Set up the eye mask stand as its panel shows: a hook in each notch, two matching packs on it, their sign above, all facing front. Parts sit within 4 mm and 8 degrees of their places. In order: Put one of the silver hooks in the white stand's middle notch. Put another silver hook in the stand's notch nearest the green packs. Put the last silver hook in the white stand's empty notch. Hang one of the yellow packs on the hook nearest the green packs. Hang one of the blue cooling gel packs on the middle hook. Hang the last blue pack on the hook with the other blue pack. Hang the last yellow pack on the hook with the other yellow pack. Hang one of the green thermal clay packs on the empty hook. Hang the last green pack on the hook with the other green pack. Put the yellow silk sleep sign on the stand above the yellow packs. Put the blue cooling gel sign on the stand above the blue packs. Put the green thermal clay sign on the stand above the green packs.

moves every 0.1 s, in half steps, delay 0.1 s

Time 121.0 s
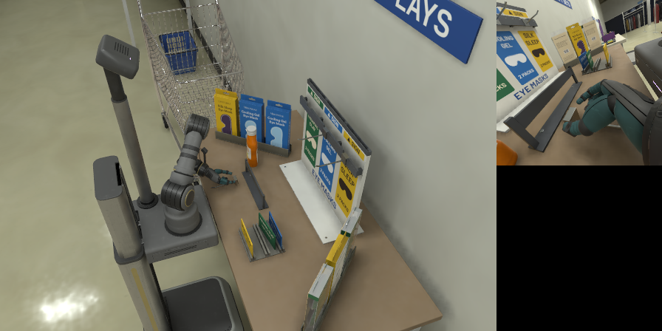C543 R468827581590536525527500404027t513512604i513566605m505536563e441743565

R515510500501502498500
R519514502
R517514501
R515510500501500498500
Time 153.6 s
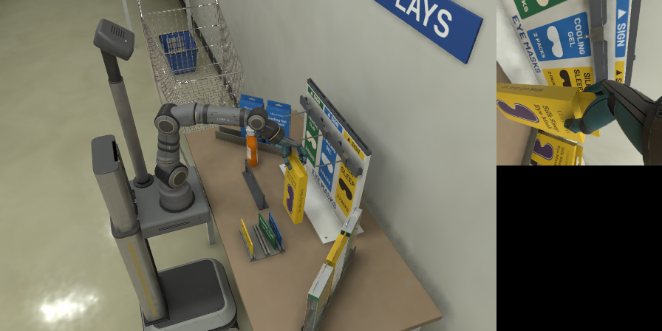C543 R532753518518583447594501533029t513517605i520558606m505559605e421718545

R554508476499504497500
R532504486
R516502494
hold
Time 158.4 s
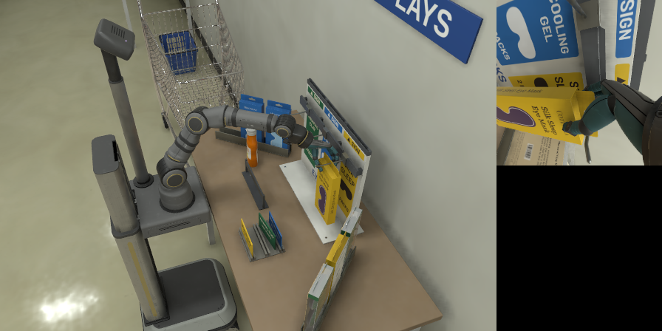C543 R559755521533581451591486539042t513511605i520566606m506565605e446727553

R489488500511472465500m500501500
R490488498513472464500
R489488495511472465500
R490490493511472464500
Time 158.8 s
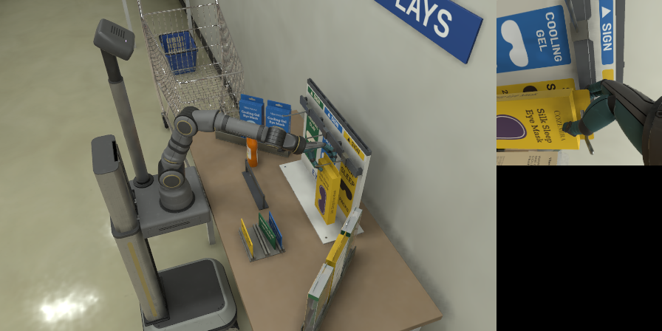C543 R557754521555575464579466551043t513512605i520567606m506567605e438723546

R492492492511472464500
R494494489512472462500
R498494488511474464500
R504494491511478465500
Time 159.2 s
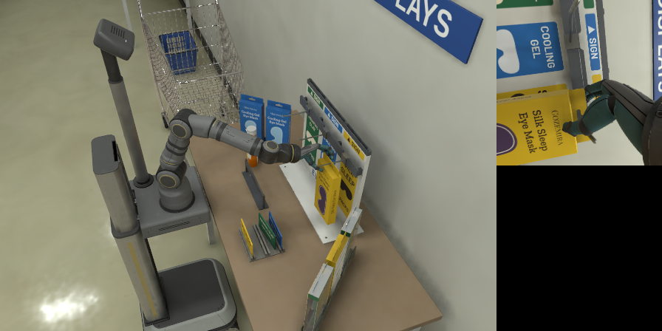C543 R556752521574564478562449559043t513512605i520567606m506567605e434722541

R512494497509484475500
R521498502505490483500
R525498507503492488500
R526500509501494492500
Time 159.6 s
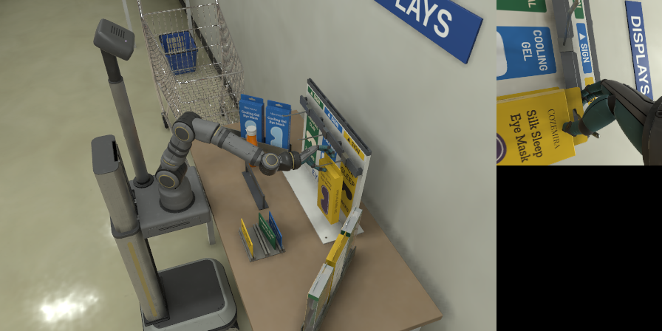C543 R559751521583554488549438562043t513511605i520567606m506567605e437723539

R523498508502496494500
R519500506502496496500
hold
hold
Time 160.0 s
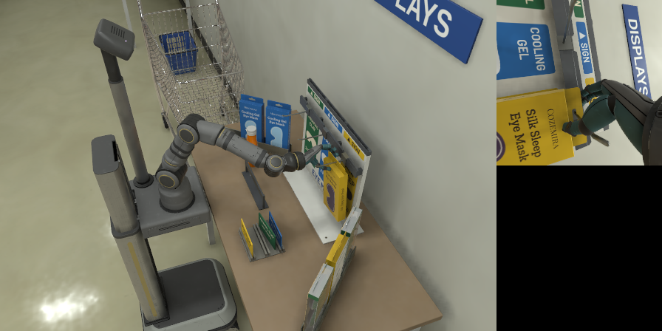C543 R562751522585551491545436562043t513511605i520567606m506567605e441725538

hold
hold
hold
hold
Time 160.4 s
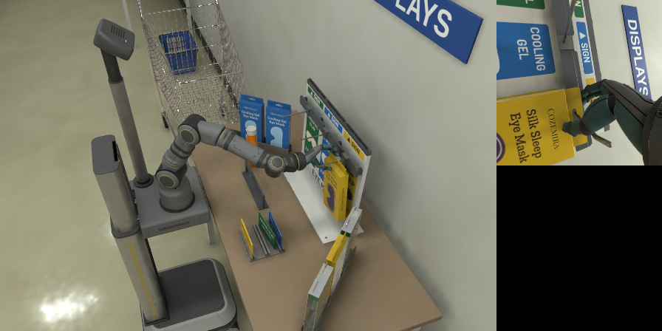C543 R563751522586551491545436562043t513511605i520567606m506567605e442725538

hold
R498492506
R493484510
R488470519
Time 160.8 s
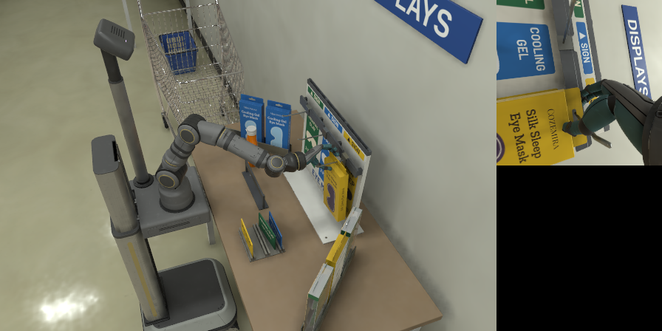C543 R562751522586551491545436562043t513511605i520567606m506567605e442725538

R479458524499502502500
R469452526498508510500
R457448525494514519500
R451448522490520528500
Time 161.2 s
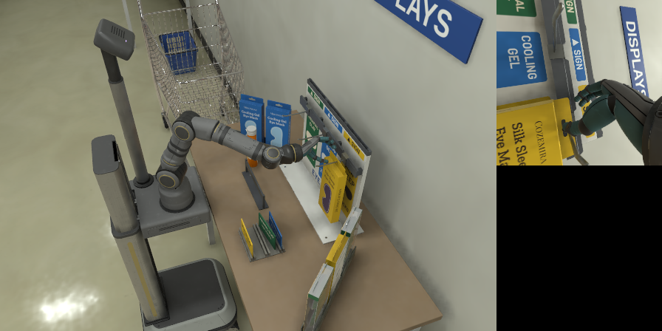C543 R559745526584553489547437562043t513511605i520567606m506567605e437723540

R449452517489522530500
R458460510491520526500
R469470506494516519500
R484482502
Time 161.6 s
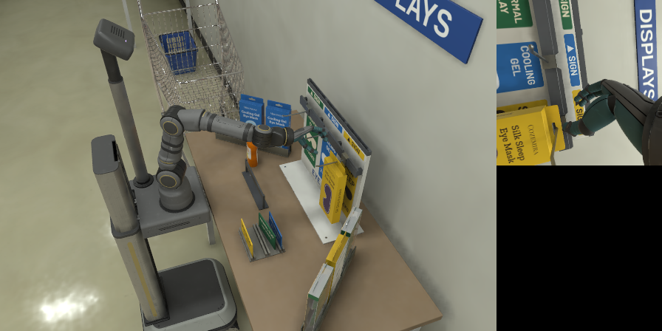C543 R551737529573564477563449559043t513511605i520567606m506567605e426719543

hold
R498496499499502502500
hold
hold
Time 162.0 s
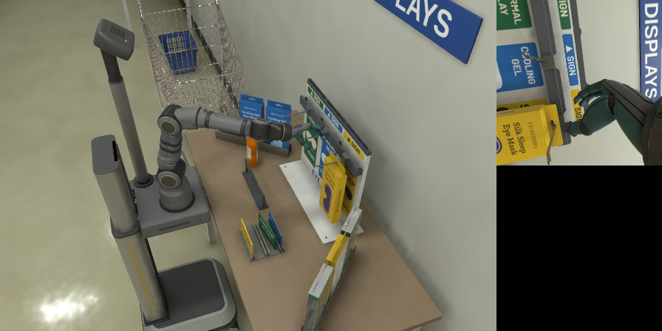C543 R549736529570566474566452557043t513511605i520567606m506567605e424719544

hold
B500504500
B500514500
R501500503 B499530499
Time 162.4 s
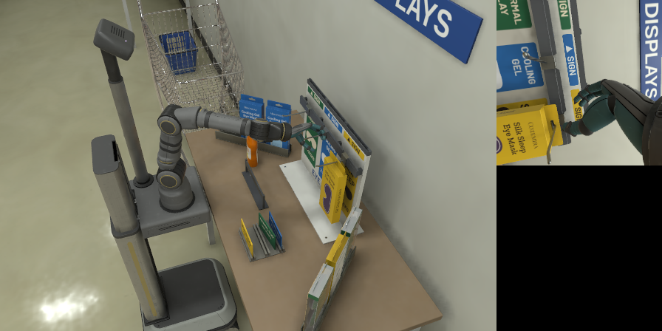C543 R549736529570567474566452557043t513511605i520567606m506567605e424719544

B499545499
B499556499
B499560499
B499559499
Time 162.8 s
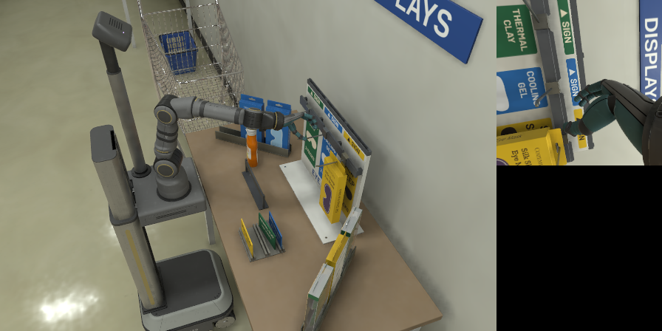C543 R542736547570566474567452557043t513511605i520567606m506567605e419719559

B499554499
B499543499
B499529500
B499513500
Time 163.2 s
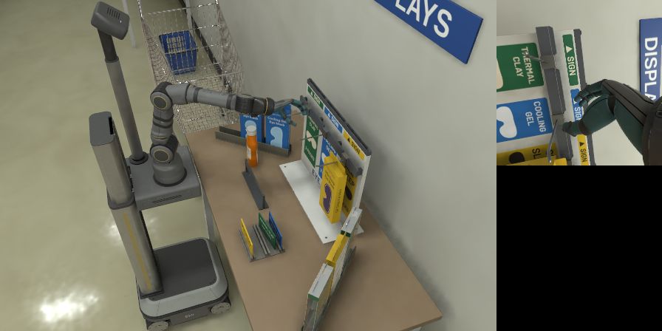C543 R536736567570566474567452557043t513511605i520567606m506567605e412719580

hold
hold
hold
hold
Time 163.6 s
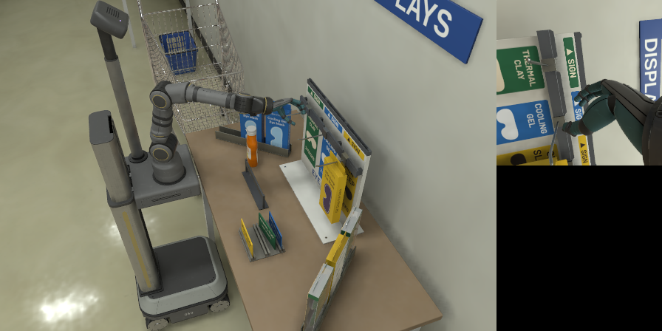C543 R535736567570567474567452557043t513511605i520567606m506567605e411719583

hold
hold
R498500510500498504500t500499500i500502500m500502500
R494500524499496508500
R486500548497492516500
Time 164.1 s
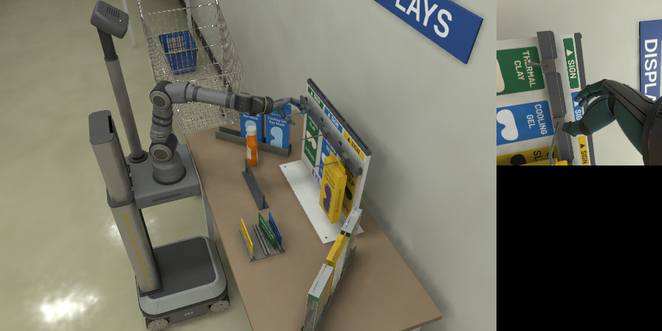C543 R535736568570567474567452557043t513511605i520567606m506567605e410719583

R480500572496488524500
R472502595495482533500
R468502610492480538500
R462504619489480541500
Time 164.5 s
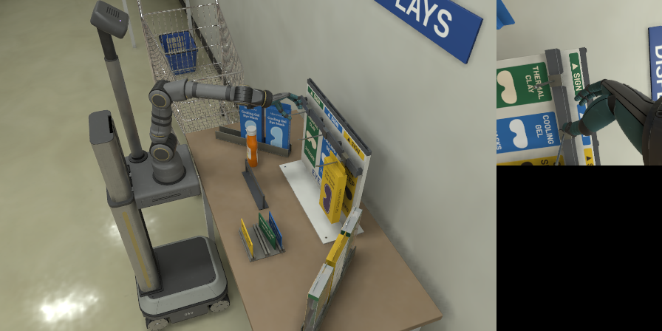C543 R532736578563574477568461562045t513511605i520569606m506568605e409719584

R460504627486478542500
R460510629483478534500
R462520627483476525500
R468540624481474514500
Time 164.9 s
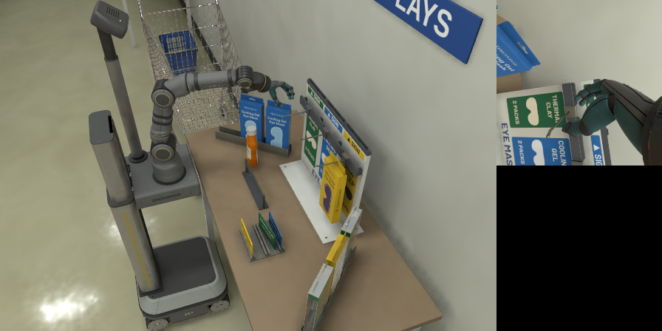C543 R525737598548585478566481573045t513511605i520569606m506568605e411719586

R476558620482472505500
R482574617482470501500
R485580611483472499500
R487578601486474498500
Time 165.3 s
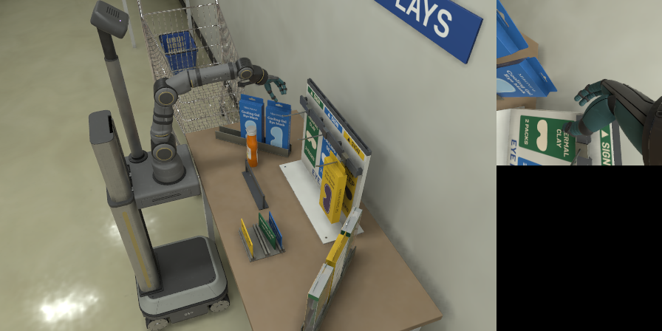C543 R521745618547585476555493583045t513511605i520569606m506568605e411719589

R489570587488476497500
R493554567492482499500
R496536544494488498500
R498520525
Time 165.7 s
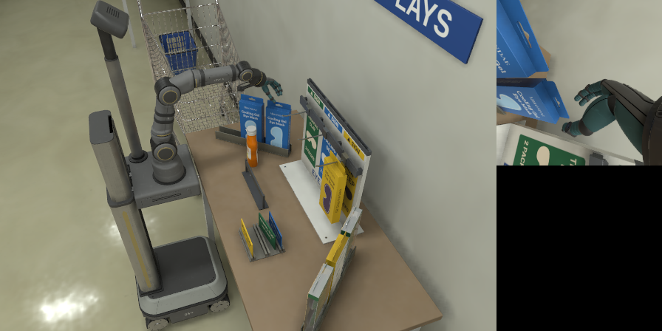C543 R519757633551583476544499590045t513511605i520569606m506568605e413720591

R500508511498496499500
hold
hold
hold
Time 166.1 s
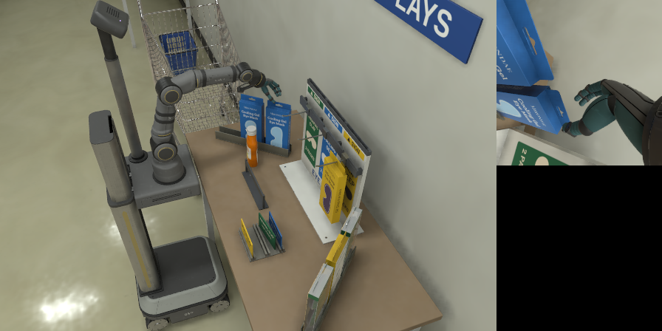C543 R518760636552582477541500591045t513511605i520569606m506568605e414720591

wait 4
R502500496
hold
hold
hold
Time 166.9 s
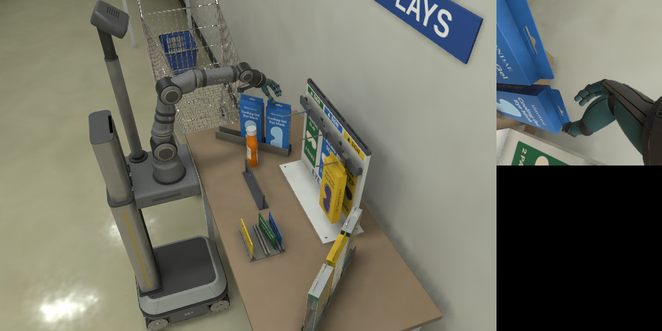C543 R519760636552582477541500591045t513511605i520569606m506568605e414720591

hold
R501510498
R501522498
R501540498
R502552501
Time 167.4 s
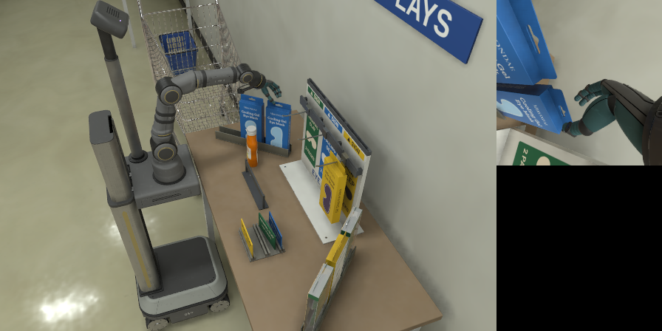C543 R519762636552582477541500591045t513511605i520569606m506568605e414720591

R502558501500502500500
R500558500
R501550498
R501538498t500503500i500497500m500497500
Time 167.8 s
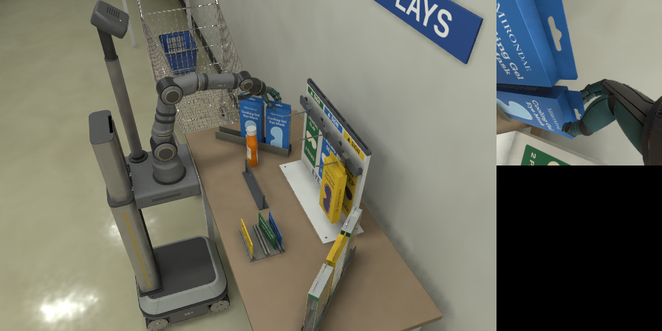C543 R519771636552582476541500591045t513511605i520569606m506568605e414720592

R501524498t500505500i500495500m500495500
Rt500505500m500495500
R500506500t500505500i500494500m500495500
Rt500505500i500493500m500495500
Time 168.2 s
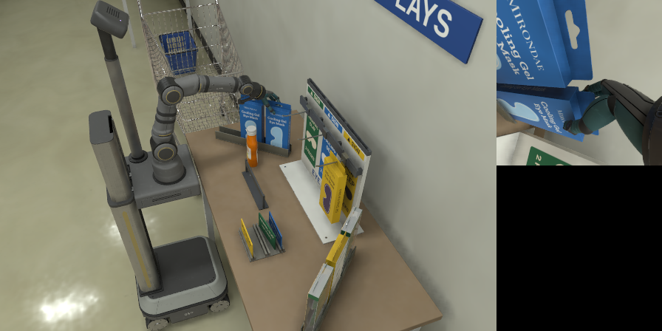C543 R519775636552582476542500591037t513515605i520564606m506564605e415720592

Rt500505500i500493500m500495500
Rt500505500i500493500m500495500
Rt500503499i500497499m500499499
Rt501507499i499496499m500498499
Rt501512497i499495498m500497498
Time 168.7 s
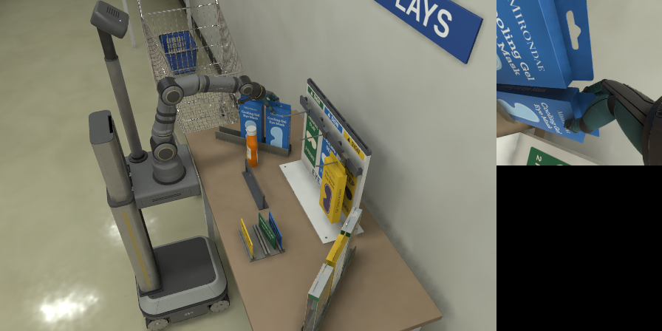C543 R518775636552582476541500591030t513517605i520559606m506559606e415720592

hold
Ri499493499m500495499
Ri499493499
hold
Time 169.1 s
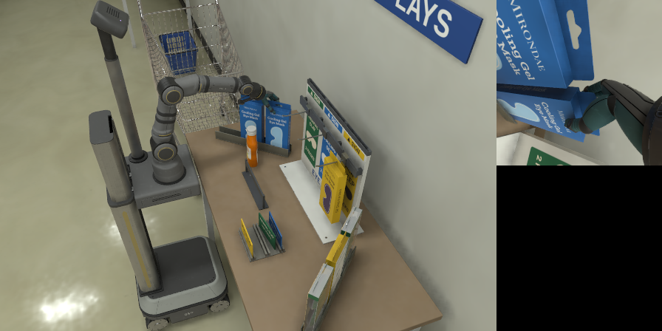C543 R519775636552582476541500591029t513518604i520559606m506560605e415720592

hold
R501494498
R501486498
R501476498
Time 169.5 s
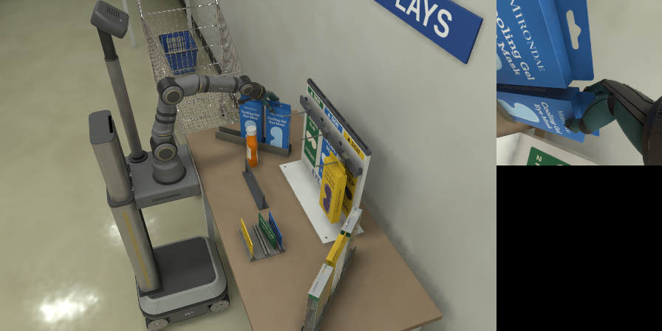C543 R519775636552582476541500591029t513518604i520559606m506559605e415720592

R501468498
R501468498
R501470498
hold
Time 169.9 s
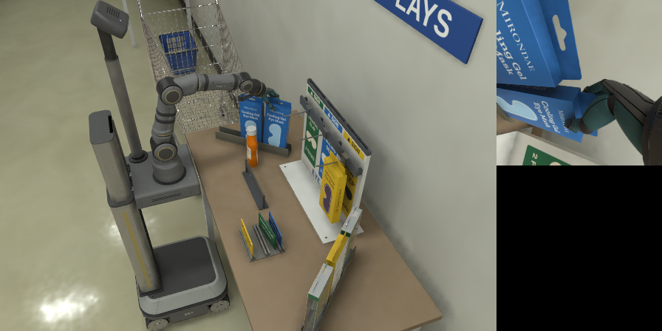C543 R519770636552582476541500591029t513518604i520559606m506559605e414720592

hold
hold
hold
hold
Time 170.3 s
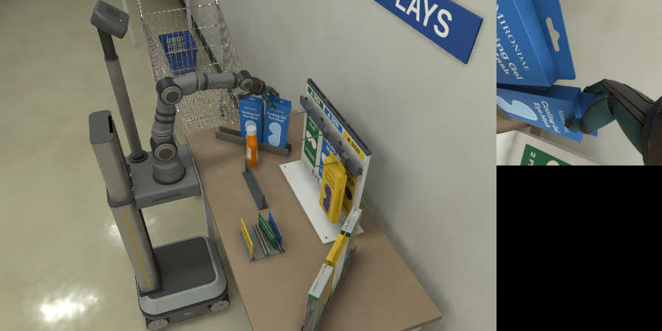C543 R519769636552582476541500591029t513518604i520559606m506559605e414720592

hold
hold
R500488500t500513497i500492498m499495498
R500474500t500514497m499494498
R500450500
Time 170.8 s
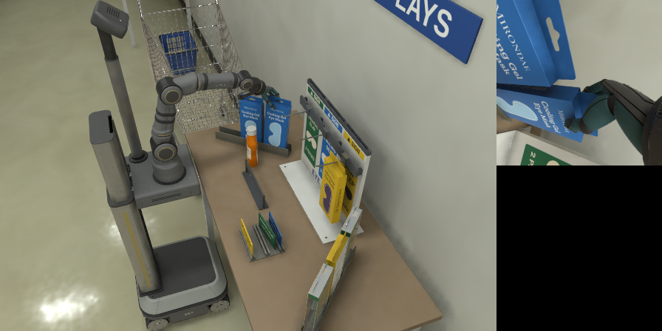C543 R519769636552582476541500591029t513518604i520559606m506559605e414720592

R501432498
R501418498
R501412498
R501410498
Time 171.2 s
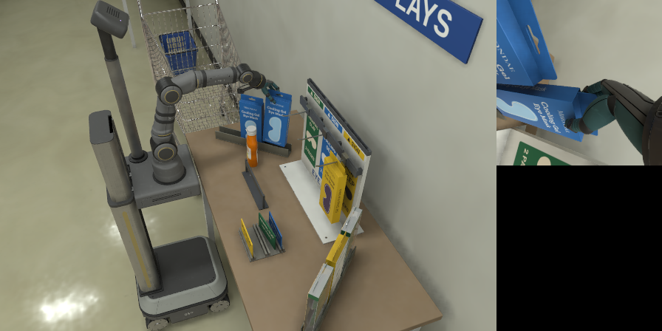C543 R518759636552582476541500591028t512518604i521559606m505559605e414720591

R501410498
R501410498
R501410498
R501410498
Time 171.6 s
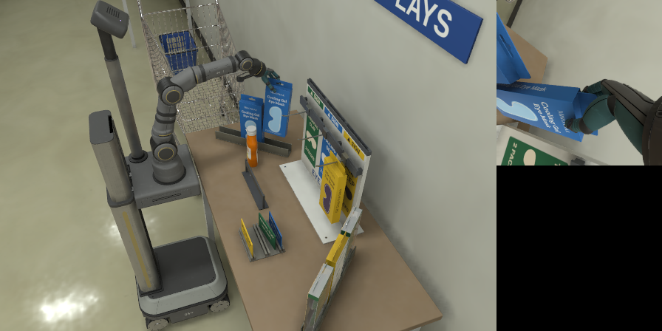C543 R518745636552582476541500591028t512518604i521558606m505559605e415720592

R501410498
R501410498
R501410498
R499410493
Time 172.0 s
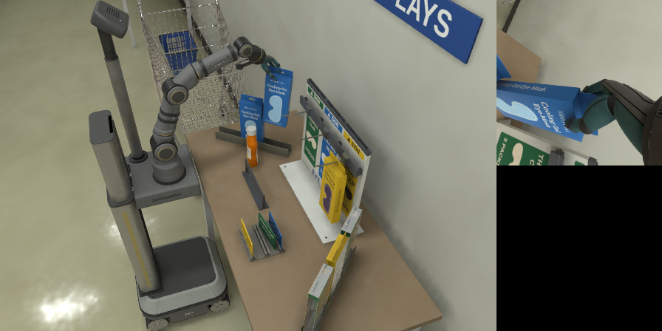C543 R519731636552582476541500591028t512518604i521558606m505559605e420722594

R494416480500504500500
R483436449501514498500
R470462417501524498500
R461482394501532498500
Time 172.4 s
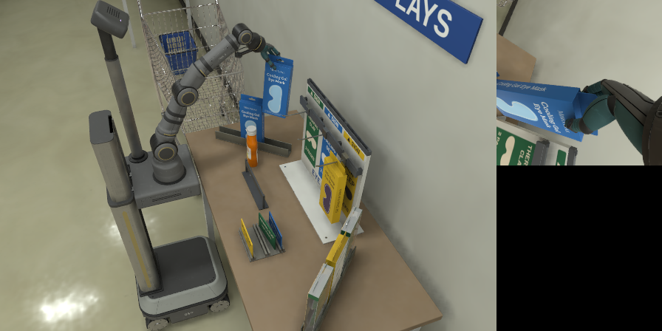C543 R518718633551582475543500590028t512518604i521558606m505559605e428725597

R456492381500534500500
R457498377500534500500t502514497i498492498
R459500378499534502500
R462506377500534500500
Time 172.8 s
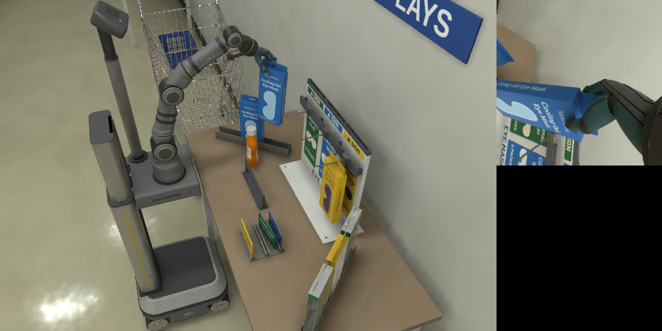C543 R511715615547582467559500581028t512518604i521558606m505559605e414720590

R466514378500536500500
R474528380500534500500
R482540381499534502500
R495554387499530502500
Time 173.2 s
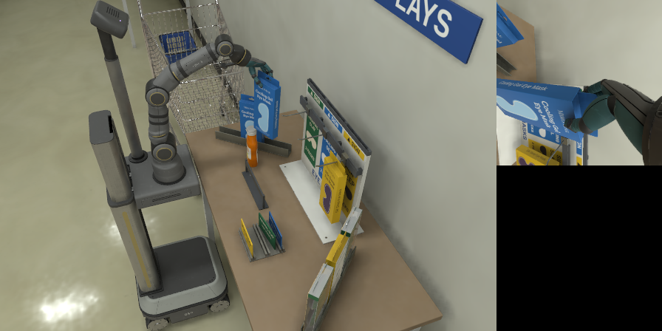C543 R505717595540582458573499568028t513518605i520559606m505559605e403718586

R503566392499528502500
R511576398500526500500
R515584404500524500500
R520586408500522500500
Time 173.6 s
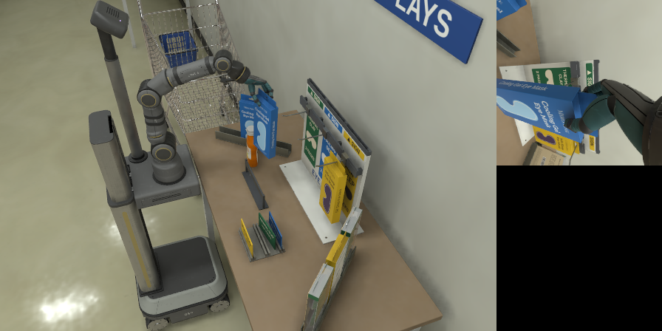C543 R504727577532582453583500556028t513518605i520559606m505559605e397718584

R527586413500522500500
R539580419500522500500t500514497
R550574426500520500500
R564564438498518499500
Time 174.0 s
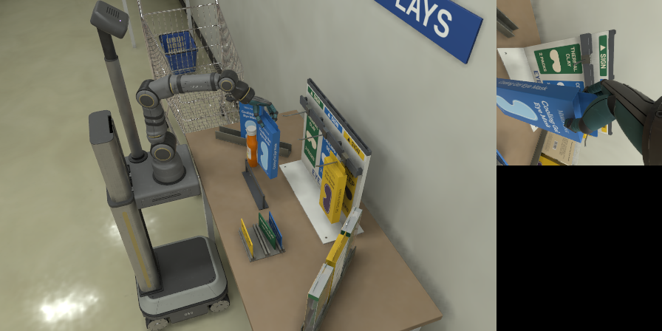C543 R508741563526582449590500545028t513518605i520559606m505559605e398718584

R572554449498518499500
R579540462500516500500
R579530473500514500500
R569520482500510500500
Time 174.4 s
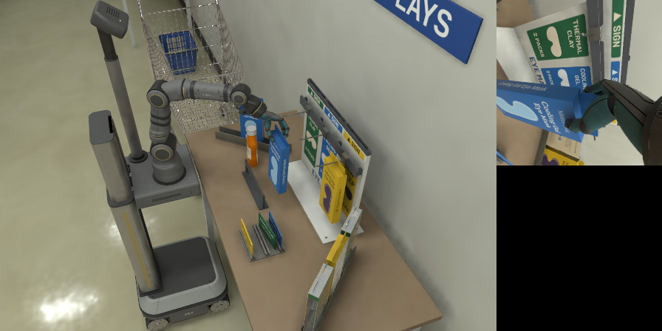C543 R518751554520582446594500535028t513518604i520559606m505559605e409719584

R552512490
R530504496498504499500
hold
hold
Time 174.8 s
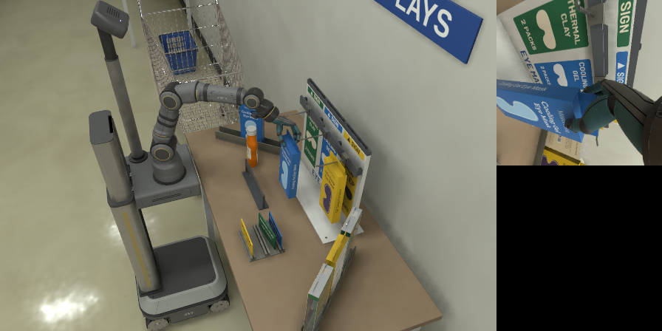C543 R528754551517582446595500531028t513518604i520559606m505559605e420721584

hold
hold
hold
hold
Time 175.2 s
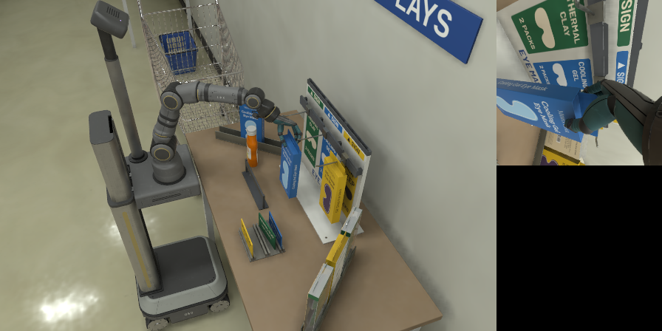C543 R528754551517582445595500530028t513518604i520559606m505559605e420721584

hold
hold
hold
hold
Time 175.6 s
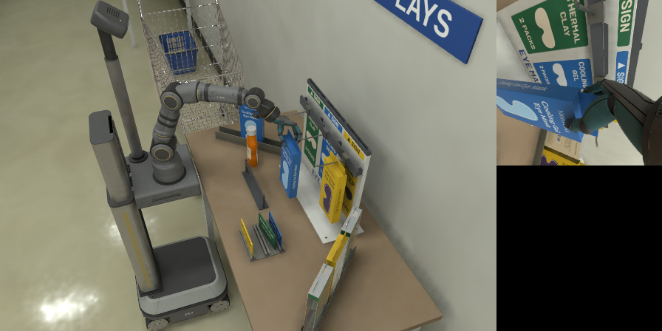C543 R528754551517582445595500530028t513518604i520559606m505559605e420721584

R504498502
R508496506500498500500
R514496508
R520496509
